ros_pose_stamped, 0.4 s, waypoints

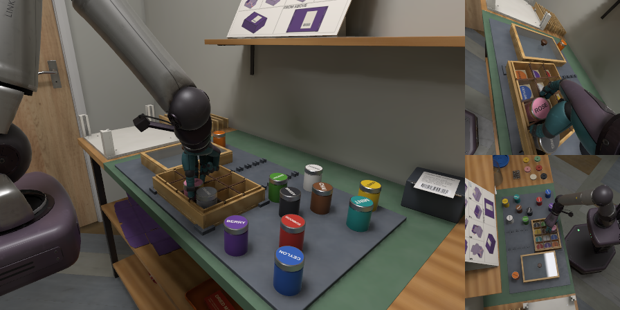R 413 -17 73, -5 1 -100, 70 71 -3, 68, tips 15 5 124, 24 88 126, 6 88 125, -10 40 64, -21 39 59. Base. Camera 93 -549 394, 59 72 -37, 77 -64 -1
pose: {position: {x: 0.4132, y: -0.0167, z: 0.0731}, orientation: {x: -0.381, y: -0.924, z: 0.007, w: 0.024}}
gripper: {position: 0.0679}
thumb: {thumb_x: 0.0150, thumb_y: 0.0054, thumb_z: 0.1243}
index: {index_x: 0.0235, index_y: 0.0884, index_z: 0.1255}
middle: {middle_x: 0.0063, middle_y: 0.0882, middle_z: 0.1250}
ring: {ring_x: -0.0096, ring_y: 0.0404, ring_z: 0.0644}
little: {little_x: -0.0210, little_y: 0.0386, little_z: 0.0591}
base: {forward: 0.0000, left: 0.0000, turn_left: 0.000}

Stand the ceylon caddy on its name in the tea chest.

pose: {position: {x: 0.4117, y: -0.0560, z: 0.1194}, orientation: {x: -0.381, y: -0.924, z: 0.007, w: 0.024}}
gripper: {position: 0.0689}
thumb: {thumb_x: 0.0150, thumb_y: 0.0055, thumb_z: 0.1243}
index: {index_x: 0.0239, index_y: 0.0883, index_z: 0.1255}
middle: {middle_x: 0.0062, middle_y: 0.0878, middle_z: 0.1250}
ring: {ring_x: -0.0096, ring_y: 0.0404, ring_z: 0.0652}
little: {little_x: -0.0215, little_y: 0.0388, little_z: 0.0585}
base: {forward: 0.0001, left: 0.0000, turn_left: 0.000}
